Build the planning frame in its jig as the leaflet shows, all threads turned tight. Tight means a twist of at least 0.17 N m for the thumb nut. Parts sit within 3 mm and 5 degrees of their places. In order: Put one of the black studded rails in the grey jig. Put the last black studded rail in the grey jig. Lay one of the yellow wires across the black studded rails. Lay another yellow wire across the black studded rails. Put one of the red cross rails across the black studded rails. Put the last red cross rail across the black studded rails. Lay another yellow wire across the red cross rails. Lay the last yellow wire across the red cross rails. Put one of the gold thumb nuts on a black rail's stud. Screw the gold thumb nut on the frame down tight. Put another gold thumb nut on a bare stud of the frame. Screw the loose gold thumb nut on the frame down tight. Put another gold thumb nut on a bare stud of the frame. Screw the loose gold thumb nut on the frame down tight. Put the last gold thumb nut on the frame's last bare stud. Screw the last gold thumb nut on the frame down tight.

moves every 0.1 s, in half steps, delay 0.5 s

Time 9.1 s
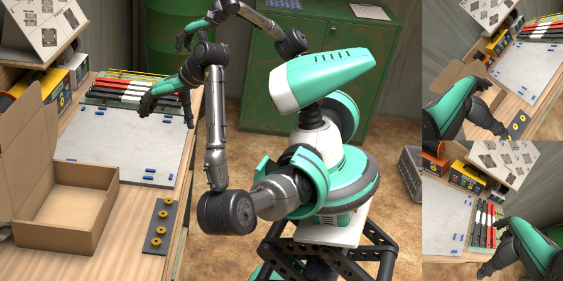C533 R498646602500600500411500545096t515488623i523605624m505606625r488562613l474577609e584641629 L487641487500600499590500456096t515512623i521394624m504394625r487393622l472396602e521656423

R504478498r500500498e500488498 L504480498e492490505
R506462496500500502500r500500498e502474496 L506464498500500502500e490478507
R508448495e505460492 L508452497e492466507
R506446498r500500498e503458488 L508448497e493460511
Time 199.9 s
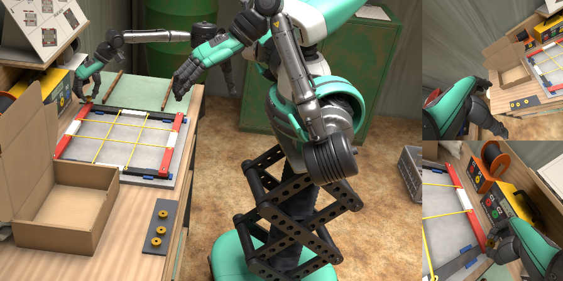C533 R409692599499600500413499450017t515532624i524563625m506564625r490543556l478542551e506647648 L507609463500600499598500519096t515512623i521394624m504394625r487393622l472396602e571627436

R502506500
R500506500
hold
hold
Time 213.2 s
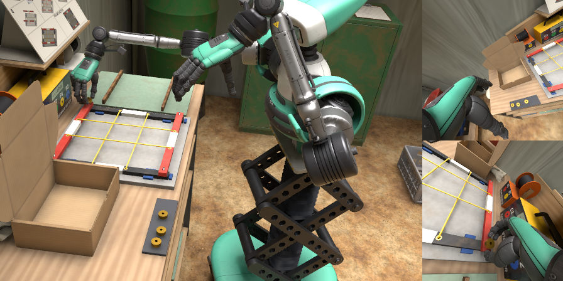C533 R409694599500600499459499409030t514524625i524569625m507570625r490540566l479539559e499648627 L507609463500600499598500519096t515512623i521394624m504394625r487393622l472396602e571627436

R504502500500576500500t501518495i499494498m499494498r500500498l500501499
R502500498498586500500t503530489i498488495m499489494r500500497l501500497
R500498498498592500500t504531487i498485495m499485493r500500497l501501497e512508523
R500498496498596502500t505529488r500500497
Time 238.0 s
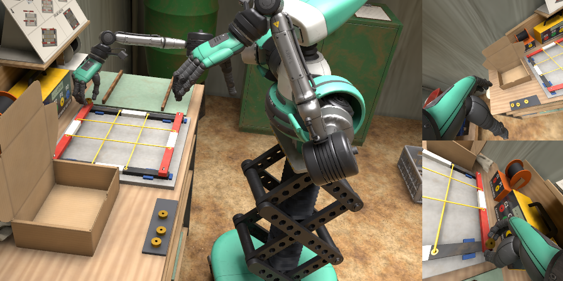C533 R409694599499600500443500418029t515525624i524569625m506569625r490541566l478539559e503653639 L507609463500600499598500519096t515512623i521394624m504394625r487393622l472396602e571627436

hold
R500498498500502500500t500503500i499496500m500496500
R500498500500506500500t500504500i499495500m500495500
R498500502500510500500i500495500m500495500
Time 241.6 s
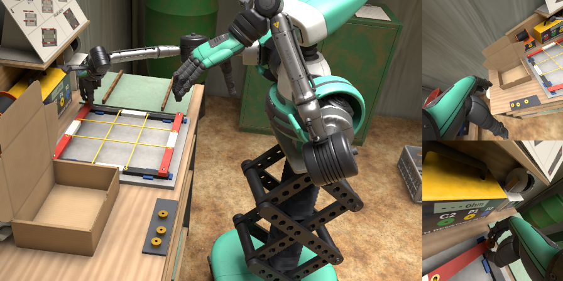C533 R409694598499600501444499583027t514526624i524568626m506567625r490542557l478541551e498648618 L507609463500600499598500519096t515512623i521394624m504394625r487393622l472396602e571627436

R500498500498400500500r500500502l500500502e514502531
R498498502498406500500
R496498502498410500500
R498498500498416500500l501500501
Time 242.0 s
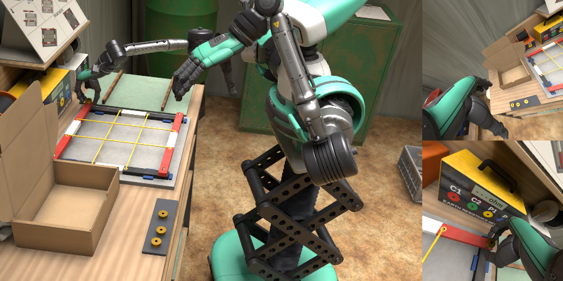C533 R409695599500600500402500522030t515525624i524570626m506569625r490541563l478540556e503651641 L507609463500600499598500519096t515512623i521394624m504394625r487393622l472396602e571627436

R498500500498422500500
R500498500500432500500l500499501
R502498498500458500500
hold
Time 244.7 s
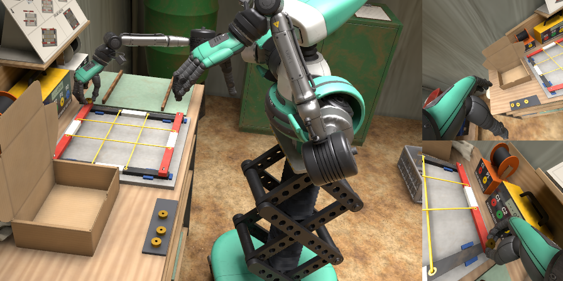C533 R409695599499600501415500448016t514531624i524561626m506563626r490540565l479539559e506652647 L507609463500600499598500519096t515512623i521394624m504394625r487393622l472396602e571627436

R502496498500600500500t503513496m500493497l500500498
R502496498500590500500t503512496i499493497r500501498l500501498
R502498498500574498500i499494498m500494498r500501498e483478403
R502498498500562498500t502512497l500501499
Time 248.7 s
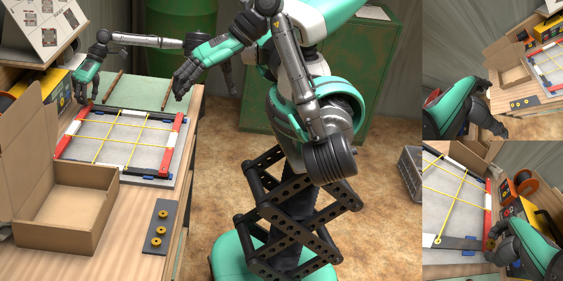C533 R409695599499600500453499412031t514524625i524570626m506570625r490540566l479539560e501651634 L507609463500600499598500519096t515512623i521394624m504394625r487393622l472396602e571627436

hold
hold
R500500500500502500500t501506500i500495500m500496500
R498500500500506500500i500494500m500495500
R498500502500510500500t500506500i500494500m500495500
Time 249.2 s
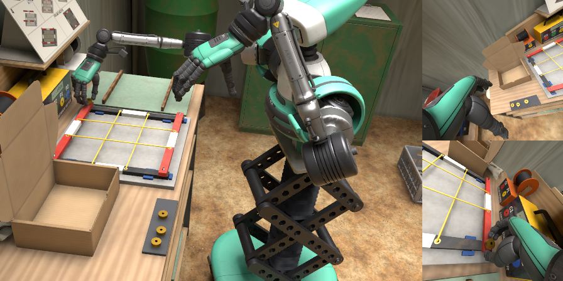C533 R409695599499600500452499412031t514524625i524570626m506570625r490540566l479539560e501651634 L507609463500600499598500519096t515512623i521394624m504394625r487393622l472396602e571627436

R500498502500520500500t500504500i500496500m500495500
R500500500500548500500t500508498i499496499m500498499l500500499
R502500500500576500500t501515495i499493497m500495497r500500497l500500497e529504568
R502500500498588500500t502513496m500497498l501500497
R502498498498590500500t503513496i499491498m500495499r500500497e514500527
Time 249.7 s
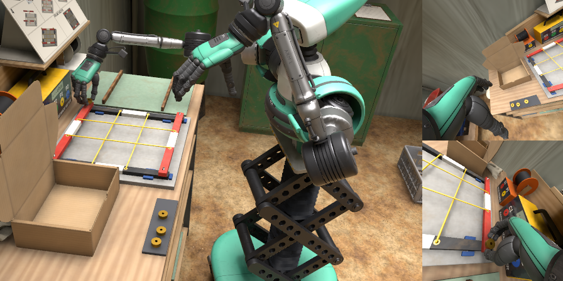C533 R409695599499600500451499413023t515528625i524566626m506567625r490540566l479539560e501651634 L507609463500600499598500519096t515512623i521394624m504394625r487393622l472396602e571627436

R502498496498592500500t504515495i498489497m499493498r500500497l501501497
R500498496498596500500t504518494i498488496m499492497
R500498496500598500500t505516495i498489497m499494498r500500497l500500498
R500498498500600500500t505515496i498491498r500500497l500500498
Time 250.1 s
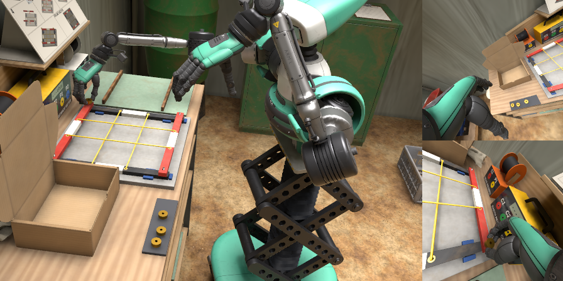C533 R409695599499600501424500434017t514531624i524564626m506563624r490540565l479539559e505653644 L507609463500600499598500519096t515512623i521394624m504394625r487393622l472396602e571627436

R500498498500600500500t505514496i498492498m500496499l500500498
R500498496500600500500t505512497i499493498m500497499r500501497l500501498
R500498496500590500500t504510497i499494498m500499499
R502498498502574498500t504508498i499495498l500501499e483476401
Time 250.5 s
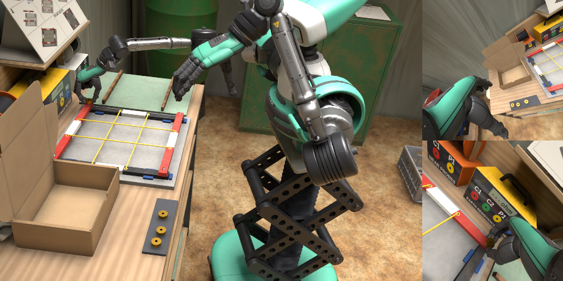C533 R409695599499600500400499497015t513532624i524563625m506561624r490540561l479540555e506652647 L507609463500600499598500519096t515512623i521394624m504394625r487393622l472396602e571627436

R500498498500562498500t504506499i499496499m501500500r499502500l500501500
R500498498500552498500r499501501l500500501
R502498498500530498500t505510498i499494499m500499500l500500501
Rt505509498i499495499r500501500
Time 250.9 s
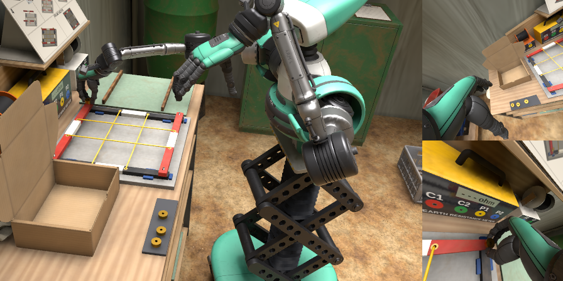C533 R409695599499600499424499565016t514531624i524563626m506561624r491540558l479540552e500652631 L507609463500600499598500519096t515512623i521394624m504394625r487393622l472396602e571627436

R502498500500502500500t505507498i499495498
Rt504505499i500496499m500499500r500500501
Rt503505499m501500500l501500501
Rt502503499i500498499m500501500l500500501
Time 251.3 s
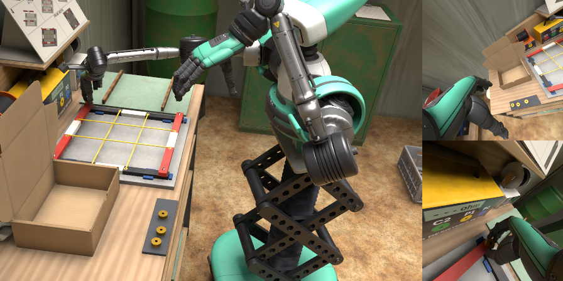C533 R409695599499600500462500593017t514530625i523563626m506562625r490542557l478541552e497648611 L507609463500600499598500519096t515512623i521394624m504394625r487393622l472396602e571627436

R500498498500498498500t500501500i499499500m499500500r500500499l499500500
R500500498500496498500t500499500i499501500m499500500r500501499l500500499
R502500500500494498500t500499500i500501500m500501500
R502500500498488498500t500498500i500502500m500502500
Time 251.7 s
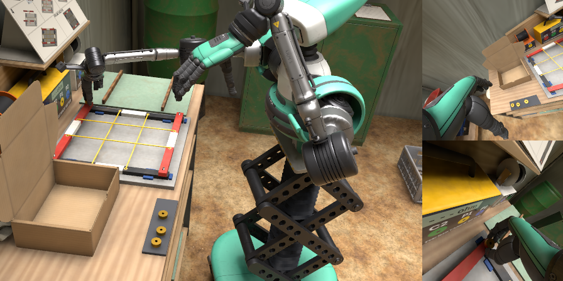C533 R409695599498600500467499594017t515530625i523563626m506562625r490543558l478541553e498647608 L507609463500600499598500519096t515512623i521394624m504394625r487393622l472396602e571627436

R502500500498476500500t500497500i500503500m500503500
R502500500500460500500t501495500i500505500m500506500r500499502l500500502
R502500502500434500500r500498503e509512602
R502500502500412498500i500502499m501503500r500499503l501497503
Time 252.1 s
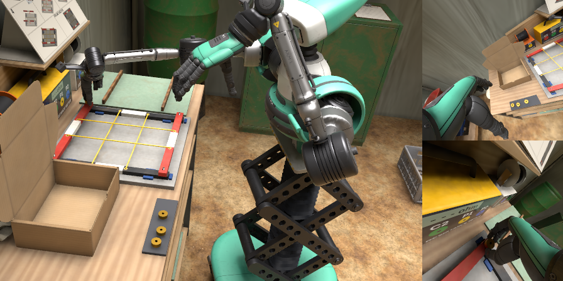C533 R409694599499600501465499594019t514529625i523564626m505563625r490542558l478541553e498647608 L507609463500600499598500519096t515512623i521394624m504394625r487393622l472396602e571627436

R504502502500398498500r500498504l501498503
R502500500498390498500l501499503
R502498502498388500500r500499503e530502578
R500498502498392500500r500500502l500500502
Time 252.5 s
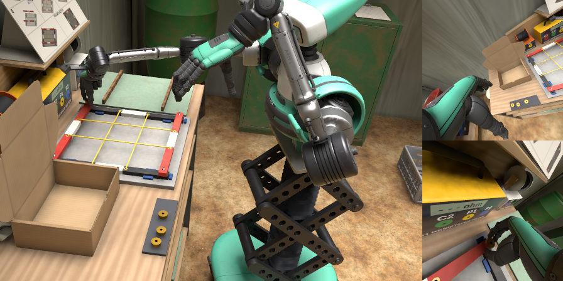C533 R409695598499600500449499586026t514526625i523568626m506566625r490543558l478541553e498649619 L507609463500600499598500519096t515512623i521394624m504394625r487393622l472396602e571627436

R498498502498398500500r500500502l500500502e514498527
R498500502498404500500r500500502
R498498500498412502500
R498500500498418500500
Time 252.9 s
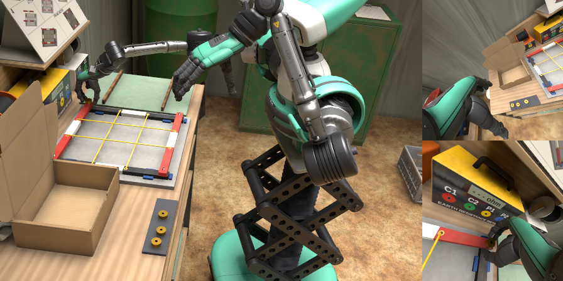C533 R409695599500600500405500530031t515524625i523570625m506569625r490540563l479539557e503652641 L507609463500600499598500519096t515512623i521394624m504394625r487393622l472396602e571627436

R496498502500422500500
R498498500500436500500
R502498498500466500500
hold
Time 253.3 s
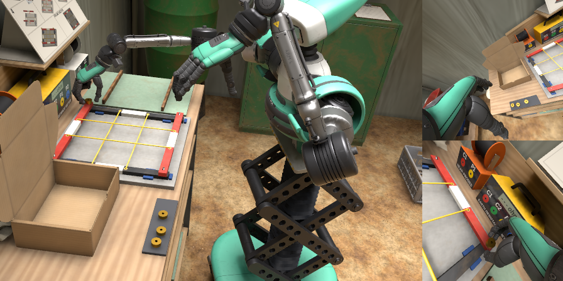C533 R409694599500600501411500455031t515524625i523570625m507569625r490540565l479539559e506652648 L507609463500600499598500519096t515512623i521394624m504394625r487393622l472396602e571627436

R500498502500498502500
hold
hold
R500500500500502500500t500506499i500497500m500496500
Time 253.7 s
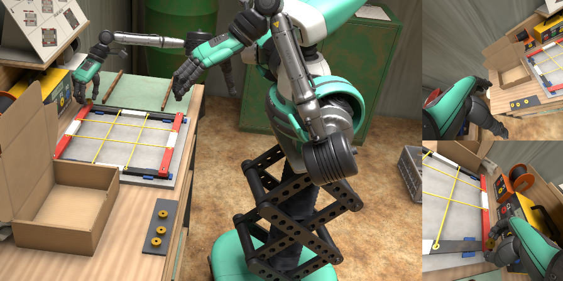C533 R409694599499600500448499414031t515524625i523570625m507569625r490540566l479539559e501651636 L507609463500600499598500519096t515512623i521394624m504394625r487393622l472396602e571627436

R498500500500506500500i500496500
R498500502500512500500t500506500i500496500m500495500
R500500502500520500500i500496500m500495500
R502500500500548500500t500498500i500496500
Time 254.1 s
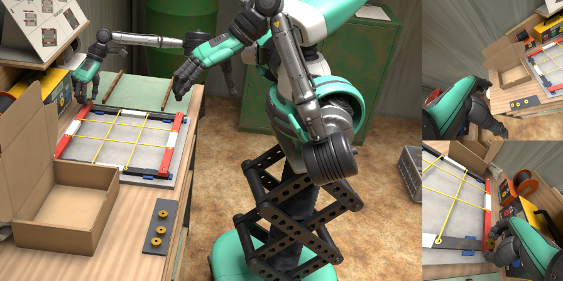C533 R409694599499600500453499412031t515524625i523570625m507569625r490540566l479539559e501651634 L507609463500600499598500519096t515512623i521394624m504394625r487393622l472396602e571627436

R502500500500576500500t500505499i500499500m500498499e527502568
R502500500500586500500t502516495i499494498m499493497r500501498l500501498
R502500500498588500500t503527490i499490496m499488494r500500497l501500497e512500527
R502498498498592500500t504529488i498486495m499485493r500500497l501501497
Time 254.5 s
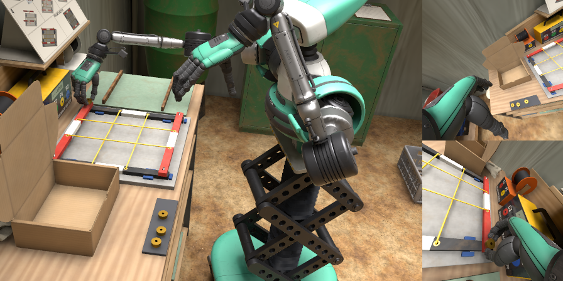C533 R409695599499600500449499414022t515529624i523566625m507565625r490540566l479539559e501651636 L507609463500600499598500519096t515512623i521394624m504394625r487393622l472396602e571627436

R500498498498598500500i498486495m499484493r500500497l501501498
R500498496500600500500t503526489r500500497l500500498
R500498498500600500500t503525490i498487496m500486494r500500497l500500498
R500498498500600500500t503523491i498488496m501488495r500500497l500500498
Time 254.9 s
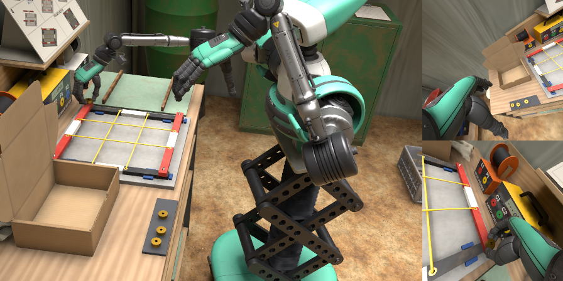C533 R409695599499600501415500448018t515531624i523564625m506564625r490540566l479539559e506652647 L507609463500600499598500519096t515512623i521394624m504394625r487393622l472396602e571627436

R500496498500600500500t503521493i498490497m501489496l500501498
R502496498502588500500t503518494i498491497m500491497r500501497l500501498
R502498498502572498500t502516495i498492498m500492497l500501498e483478403
R502498498500562498500t502513496i498494498m500493497
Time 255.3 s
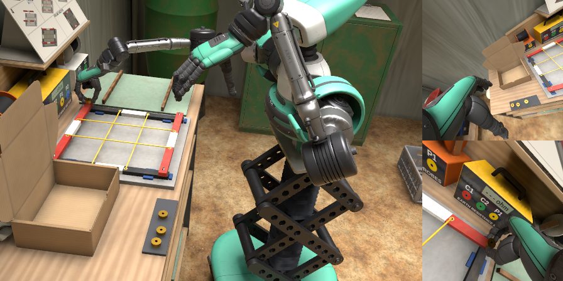C533 R409695599499600499401499516014t515533623i524563624m505562624r490540562l479540555e504652644 L507609463500600499598500519096t515512623i521394624m504394625r487393622l472396602e571627436

R502498500500552500500t502511496i498495498m500494497r499501499l500501499
R504498500500530500500t502510497
Rt502511497r500501499
Rt502515495i498492497m500491496r500502499
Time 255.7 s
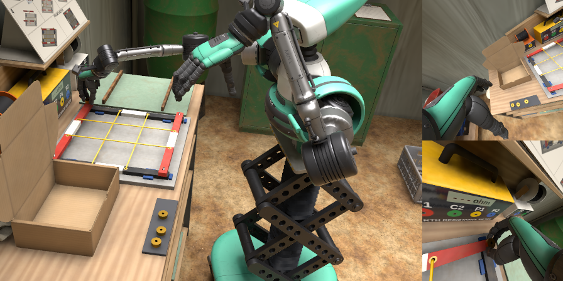C533 R409695599498600500435499576015t515532624i524563625m506563625r490540558l479541553e499651626 L507609463500600499598500519096t515512623i521394624m504394625r487393622l472396602e571627436

Rt502514496i499492498m500492497
Rt502515495
hold
hold
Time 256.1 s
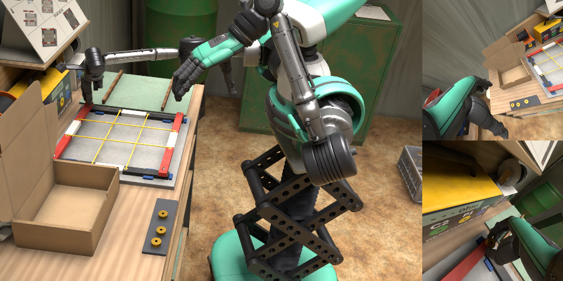C533 R409695599499600500466500594016t515532624i524563625m506563625r490542557l478542551e497647609 L507609463500600499598500519096t515512623i521394624m504394625r487393622l472396602e571627436

Rt501514496
R502496500t501513496
hold
Rt501512497i498493498m500493498
Rt501511497i498494498m500494498
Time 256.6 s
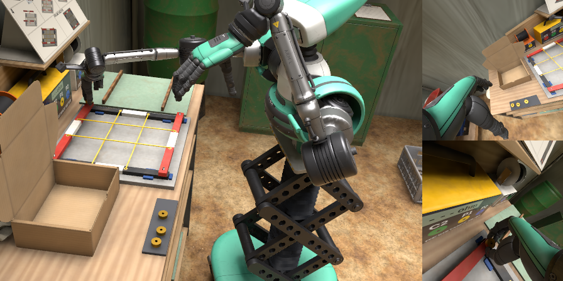C533 R409695599499600500466500594016t515532624i524563625m506563625r490543556l478542551e497647609 L507609463500600499598500519096t515512623i521394624m504394625r487393622l472396602e571627436

Rt500505499i499497499m500497499
R502498500500498500500t500500499i501500500m500500499
R502498500500494500500t500499500i500501500m500501500
R502498500500492500500t500498500i500502500m500502500
R500498500500482500500t500498500i500502500m500502500
R500500500500470500500t500496500i500503500m500504500
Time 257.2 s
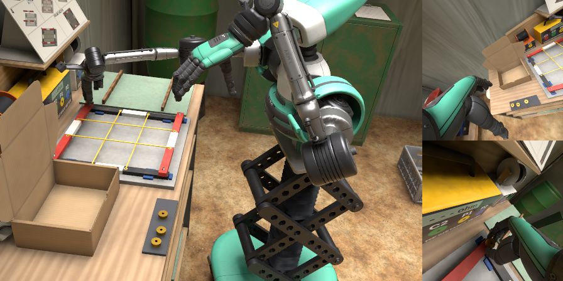C533 R409695599499600500466500594016t515532624i524563625m506563625r490543556l478542551e497647609 L507609463500600499598500519096t515512623i521394624m504394625r487393622l472396602e571627436

R500500500500446500500t500497500
R502500502500422500500r500499501l500500501e514508607
R502500504500404498500t500498500r500498503l501498503
R502500502500394498500i499501500r500497505l501497504
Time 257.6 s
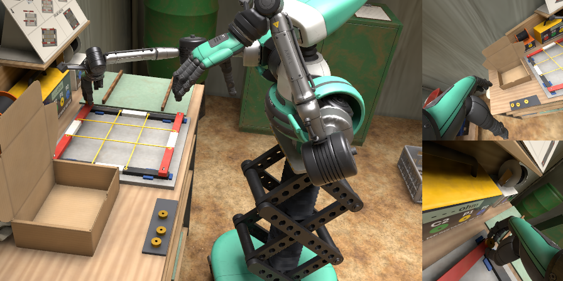C533 R409695598499600500462500592021t515530624i524566625m506566625r490543556l478542551e497648612 L507609463500600499598500519096t515512623i521394624m504394625r487393622l472396602e571627436

R502500500498390500500t500498500r500498506l500499504
R500498500498392500500l500500503e529502566
R500500502498396500500l500500503
R498498502498404500500r500500502
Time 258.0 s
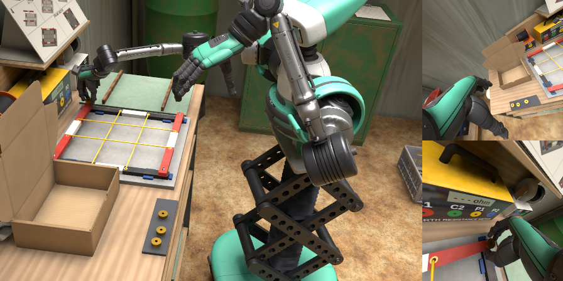C533 R409694598499600500424499565027t515527624i524568625m506569625r490543557l478542552e499650629 L507609463500600499598500519096t515512623i521394624m504394625r487393622l472396602e571627436

R498498502498408500500r500500502l500500502
R498498500498414500500r500500502
R498500500500418502500r500500502l501500501
R498500500500424502500
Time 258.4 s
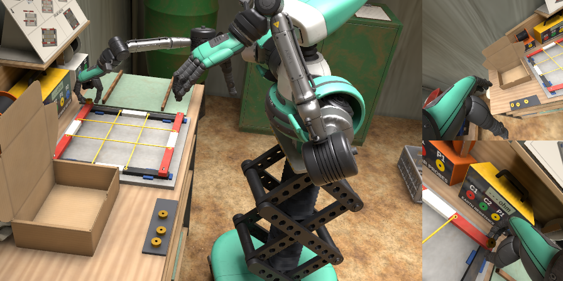C533 R410695599500600501400500491029t515525624i524569625m506569625r490540563l478540556e505651646 L507609463500600499598500519096t515512623i521394624m504394625r487393622l472396602e571627436

R500500500500448500500
R500498500500478500500l500499501
hold
hold
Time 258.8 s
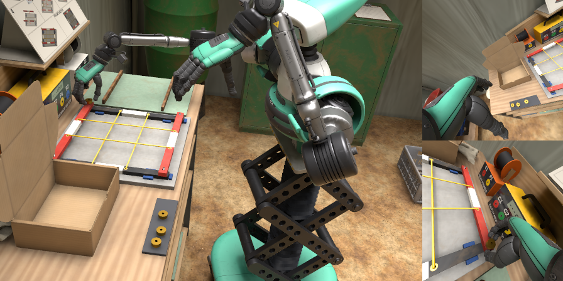C533 R410694599500600500428500431029t515525624i524569625m506569625r490540565l478540559e505653646 L507609463500600499598500519096t515512623i521394624m504394625r487393622l472396602e571627436

hold
R500500500
hold
R500502500
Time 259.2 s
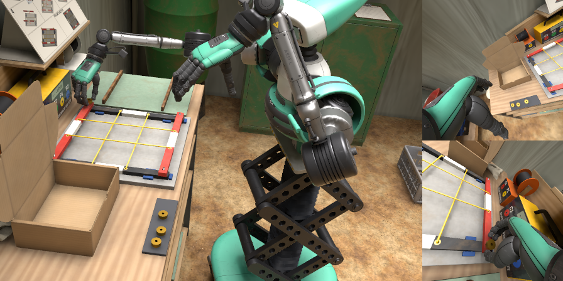C533 R409695599499600500452499412029t515525624i524569625m506569625r490540566l479539560e501651635 L507609463500600499598500519096t515512623i521394624m504394625r487393622l472396602e571627436

hold
hold
hold
R498498500500502500500t500503501i500496500m500495500
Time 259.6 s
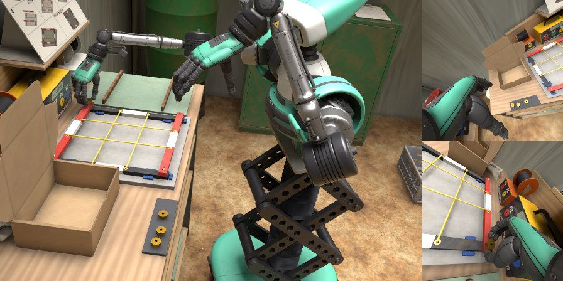C533 R409695599499600500452499412029t515525624i524569625m506569625r490540566l479539560e501651634 L507609463500600499598500519096t515512623i521394624m504394625r487393622l472396602e571627436

R496496502500504500500
R496496502500510500500t500504500i500495500m500495500
R498498502500522500500i500498500m500499500
R500500502500548500500t501511497i500496499m500495498r500500499l500501499
R502500500500574500500t502522493i499490497m500490496r500500497l501500497e529504570
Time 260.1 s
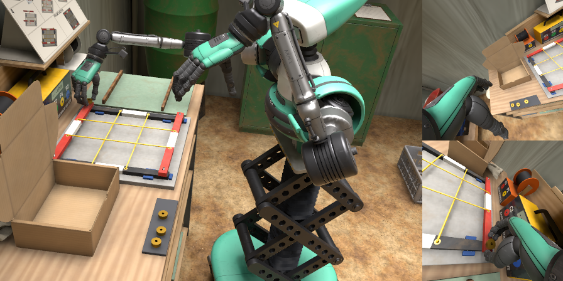C533 R409695599499600500452499412029t515525624i523569625m506569625r490540566l479539560e501651634 L507609463500600499598500519096t515512623i521394624m504394625r487393622l472396602e571627436

R504500498500586500500t504531487i498485495m499485493l501500497
R502500496498590500500t505528489m499488495r500500497l501501497e516500529
R502500496498592500500t505526490i497485495r500500497l501500497
R500498496500596500500t505523491m500492497r500500497l500500498
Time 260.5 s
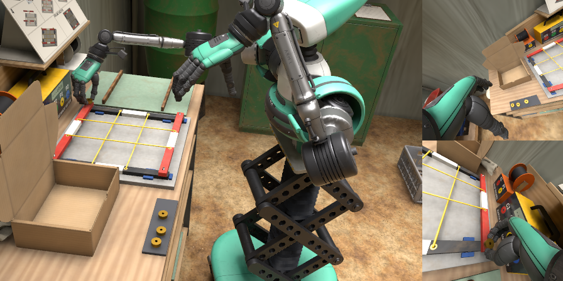C533 R408694599499600500441500420020t515529624i524564625m506564625r490540566l479539560e501652637 L507609463500600499598500519096t515512623i521394624m504394625r487393622l472396602e571627436

R500498496500600500500t505520492i498488496m500494497r500500497l500500498
R498500496500600500500t505516494i498490497m500496498r500500497l500500498
R498500496500600500500t505513496i498492498m500498499l500501498
R498498496502600500500t505511497i498494498m501499500r500501498l500501498
